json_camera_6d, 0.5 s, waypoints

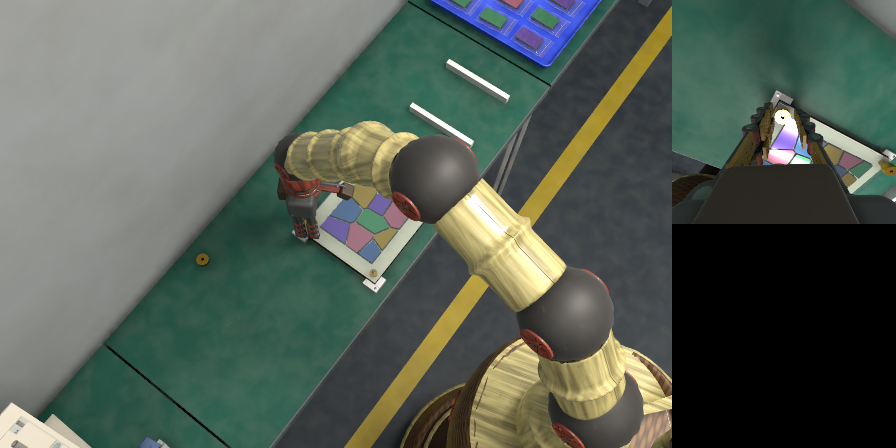R -54 -5 1600, 4 39 92, 11 -92 38, 34. Base. Camera 1520, -3 -39 -92
{"arm": {"position": [-0.054, -0.005, 1.600], "rotation": [-0.993, -0.090, 0.080, 0.114, -0.916, 0.384], "gripper": 0.034}, "base": [0.000, 0.000, 0.000]}

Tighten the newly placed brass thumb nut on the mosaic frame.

{"arm": {"position": [-0.056, -0.005, 1.600], "rotation": [-0.737, 0.632, -0.238, -0.675, -0.670, 0.310], "gripper": 0.034}, "base": [0.000, 0.001, 0.000]}
